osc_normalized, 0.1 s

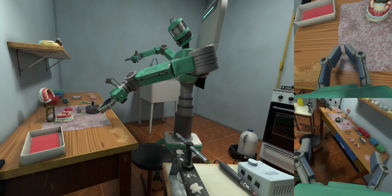R 548 -299 475, 17 94 -31, 98 -15 9, 116. L 519 628 200, 60 49 -63, 63 -78 -1, 9. Base. Camera 275 1230 391, 6 -98 -20, -100 -7 4

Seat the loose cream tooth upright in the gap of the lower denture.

[0.000, 0.000, 0.000, 0.000, 0.000, 0.000, -1.00, 0.138, -0.026, 0.009, -0.005, 0.006, -0.114, 0.88, 0.000, 0.000, 0.000]
